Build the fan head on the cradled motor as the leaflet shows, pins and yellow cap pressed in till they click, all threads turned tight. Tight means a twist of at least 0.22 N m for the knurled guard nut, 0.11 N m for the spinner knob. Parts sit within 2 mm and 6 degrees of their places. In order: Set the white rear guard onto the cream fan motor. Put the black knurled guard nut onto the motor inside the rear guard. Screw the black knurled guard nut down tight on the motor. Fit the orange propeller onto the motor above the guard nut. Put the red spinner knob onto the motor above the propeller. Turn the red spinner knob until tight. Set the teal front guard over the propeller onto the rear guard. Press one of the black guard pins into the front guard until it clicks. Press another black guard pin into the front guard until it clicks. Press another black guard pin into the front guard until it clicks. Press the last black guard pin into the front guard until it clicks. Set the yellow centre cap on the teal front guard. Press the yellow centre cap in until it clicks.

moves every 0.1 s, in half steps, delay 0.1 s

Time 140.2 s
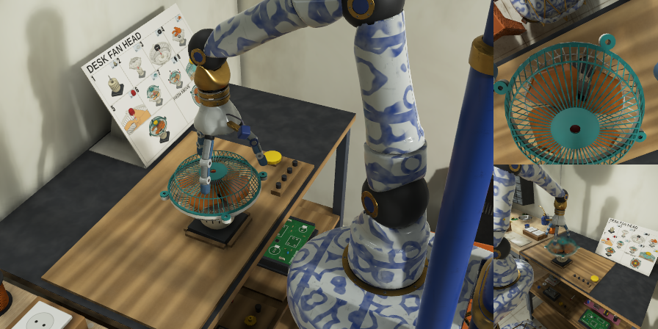C538 R480686491505600493401504490142t500419647i570541647m429541647e541588460

R506498508502498504500t500513500i492495500m509495500
R512498516505498506500i491494500m510494500
R517496521510496511500t500508499i491495499m509495499
R521496525514496515500t500506499i491495499m509495499
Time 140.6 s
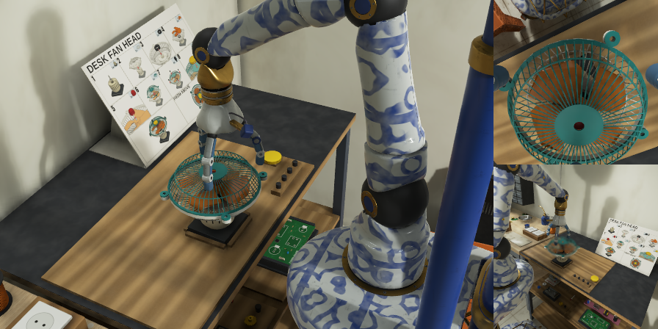C538 R482686493503600495401502489127t500430647i563536647m437536647e542588459

R527494531518494518500t500505500i491495500m509494500
R529494535521492519500t500505500i490494500m510494500
R530494539523490520500t500506500i490494500m511494500
R532494542525490519500t500507500i490494500m510494500
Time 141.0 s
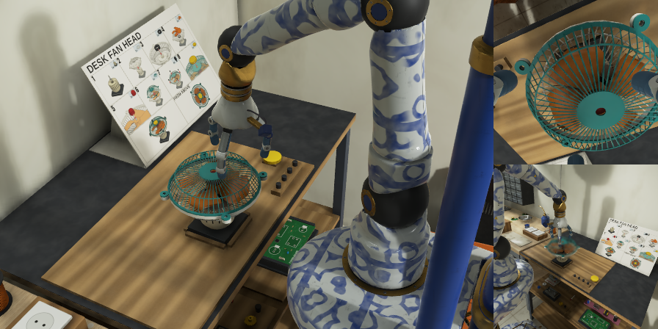C538 R486685499490599507402491484106t500437647i552530647m448530647e548586449

R534496541529488517500t500508500i490494500m510494500
R535498543531488514500t500508500i490494500m510494500
R535500543531486509500t500508500i490494500m510494500
R532504542527486505500t500508500i489494500m510494500
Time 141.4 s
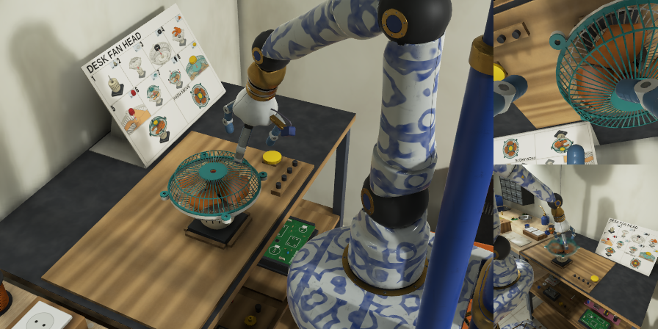C538 R493684509477594524405483473081t500446646i540523647m461523647e552585439

R532508542522488500500t500510500i489494500m510494500
R530512543518488496500t500512500i489494500m511494500
R529518541513486491500t500512500i489494500m511494500
R529522539510486488500t500512500i489494500m511494500
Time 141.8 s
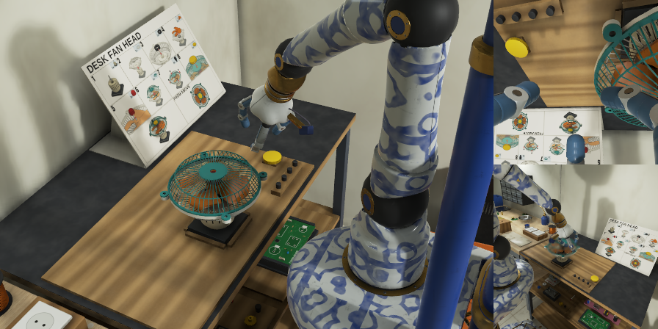C538 R500686518472589537409488461054t500458647i527516647m472516647e553585438

R527526536510488488500t500512500i495497500m505497500
R525530537510488488500t500512500i496497500m504497500
R524534535508488489500t500509500i499499499m501499499
R523536533508488489500t500505498i490494496m510494496
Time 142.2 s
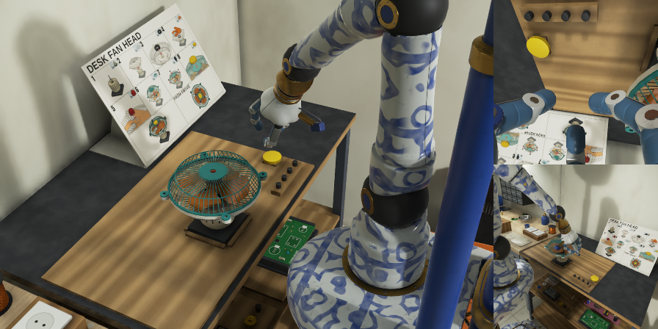C538 R506691526476588540413498451031t500473647i519511647m481511647e551585446

R524538530507488487500t500501500i499500500m501500500
R521536530503486487500t500503499i497499499m502499499
R522538531497486486500t500513495i488493493m512493493
R523538533489488483500t500502501i502501501m498501501
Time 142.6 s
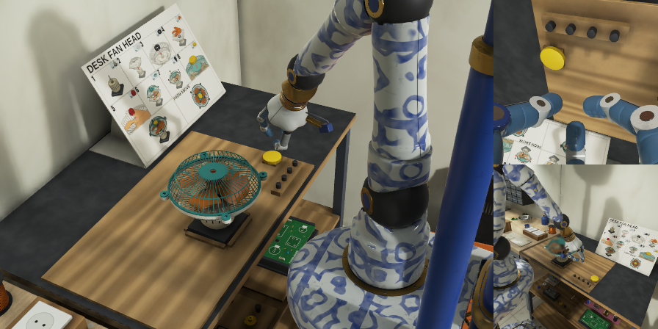C538 R511699533480589541418508443021t500478646i514508646m485508646e549587456

R520538532484488481500t500503499i496498498m504498498
R521538534478488482500t500495503i509505504m492505504
R520536532473490482500
R519536533471492483500t500497502e499534579
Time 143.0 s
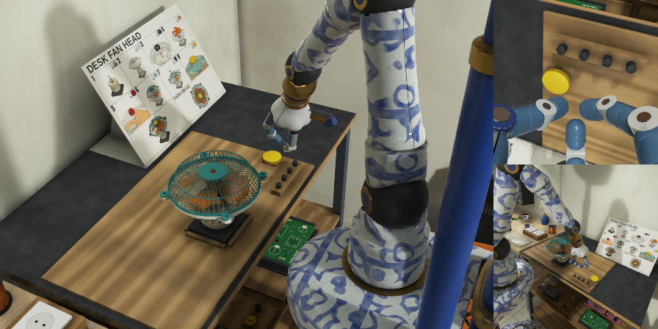C538 R515708540488595529425510435012t500484645i511506644m489507644e547590471

R517536530472492485500
R516534528474494488500
R513530522478496491500
R509526518484496495500
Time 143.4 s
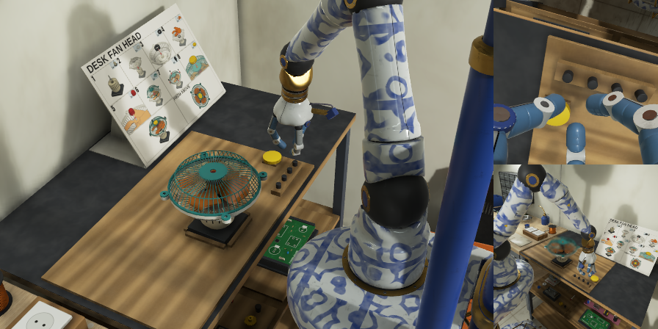C538 R520715545497600508430504429022t500481647i517510646m484510646e547598487

R507528514492498497500
R506526508
hold
R500502500500500500500
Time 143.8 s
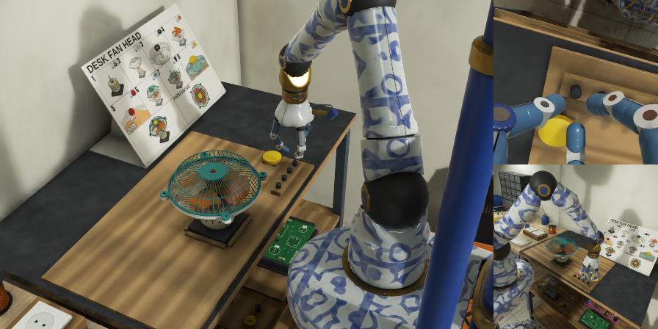C538 R522721548500600500431500428022t500481647i517510646m484510646e546604495

hold
R500500500
R502506499
R504522498
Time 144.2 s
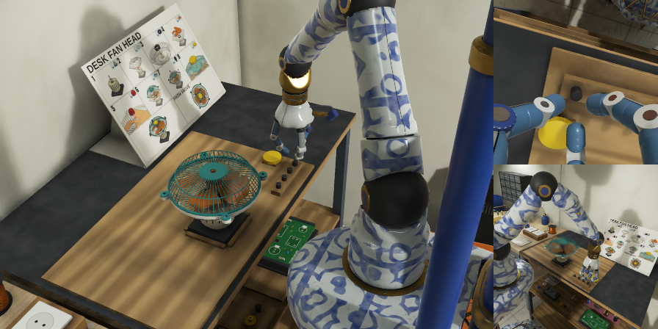C538 R522722548500600500431500428022t500481647i517510646m484510646e546604495

R502534499
R502534499
R500524500
R499512498
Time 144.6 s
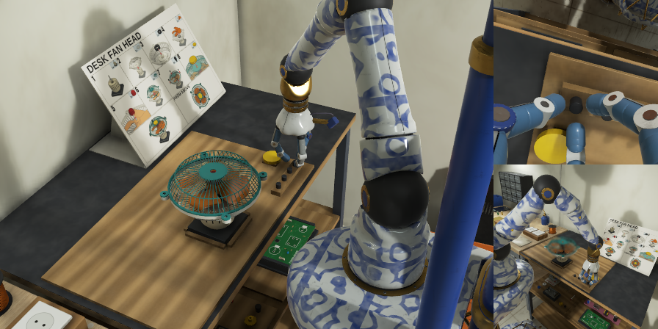C538 R522728548500600500431500428022t500481647i517510646m484510646e546607498

hold
R500500500
Rt500505500i497499501m503498501
Ri497498501
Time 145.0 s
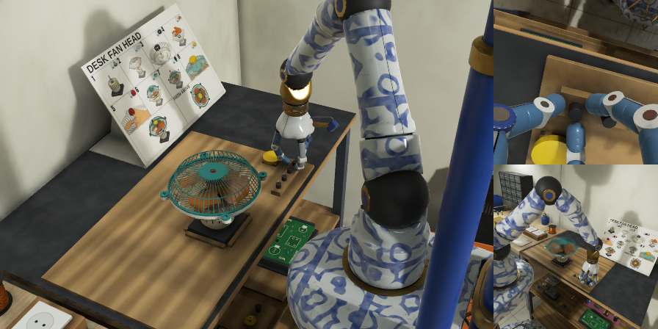C538 R522729548500600500431500428022t500481647i517509646m484510646e545607499

Rt500506500i496498500m504498500
Rt500500499i495497500m505497500
Ri495497500m505497500
Rm501499500
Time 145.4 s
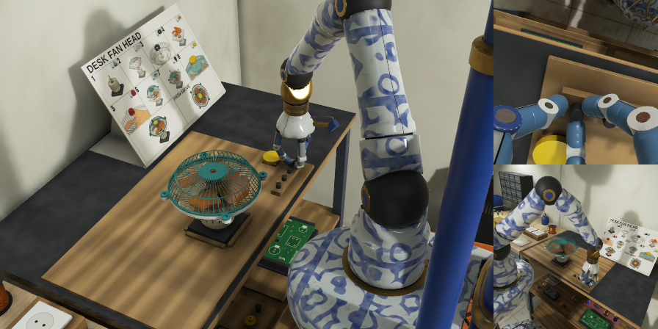C538 R522729548500600500431500428015t500483647i512507647m487507647e546607499

Ri495498500
Rt500505498i495498497m508496496
Rt500517492i481489487m523488486
Rt500526485i470483474m534481472
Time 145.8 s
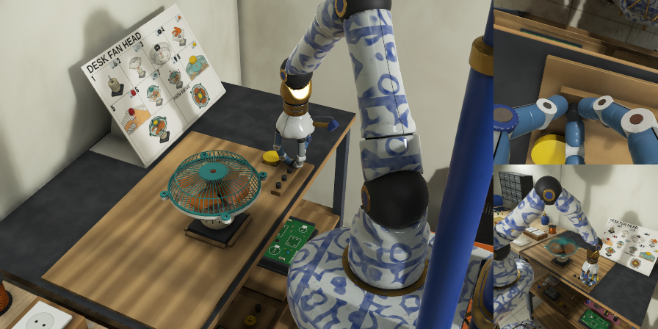C538 R522729548500600500431500428011t500484646i509505646m488506647e545607498

Rt500528482i467481468m538479465
Rt500526482m538479464
Rt500525483i469479469
Rt500524484m539479464
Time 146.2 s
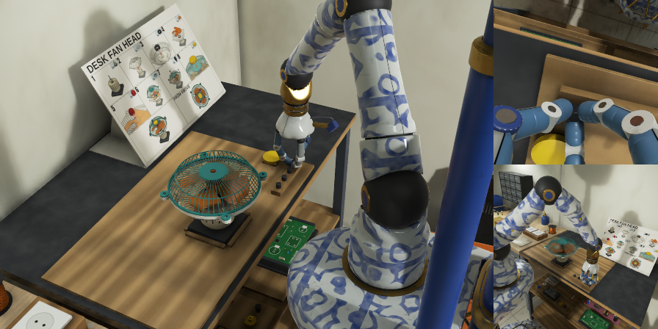C538 R522729548499600500431500428007t500488644i507507645m488506647e546607498

hold
hold
R497480499
R489458496i469478468m539480463
R470434488501490497500
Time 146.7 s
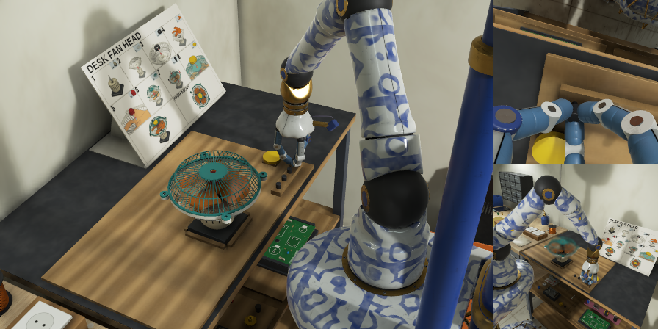C538 R522727548499600500431500428006t500488644i506507645m490505647e546607498

R452428479499480498500i470478469m537481465
R438422475499468498500
R435420472500458500500
R431422469498450501500
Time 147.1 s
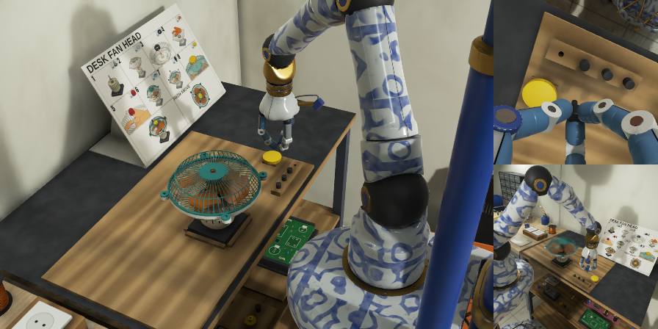C538 R511711544501600501444501417006t500488644i506507645m490505647e544600489

R427426469498444501500
R421436468500442500500i471477469m537481465
R415448464500444500500
R409466460498446501500
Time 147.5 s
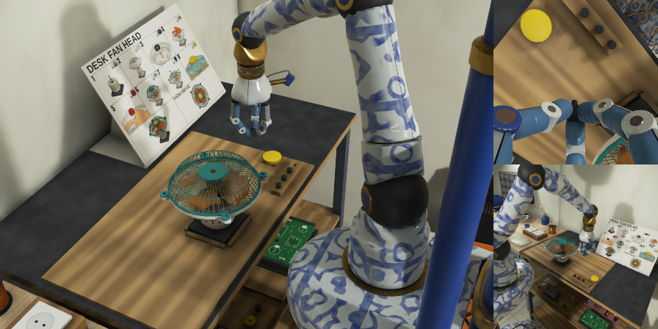C538 R495696537501600501482501402006t500488644i507506645m490505647e542597483

R404480459498446501500
R410492462500456500500t500522486i473479473m535483469
R418500465500468500500t500525484i470477469m537482465
R440508474499482503500t500523486i472479473m535483469
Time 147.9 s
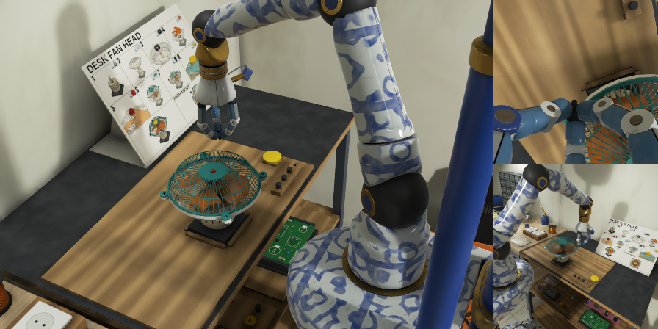C538 R475692529501600501517500401006t500487645i508505645m491505646e536599484

R462514483499492503500t500518490i478482480m528486477
R483510493t500517490i478483481m527486479
Rt500518490
Ri475484480m525486480
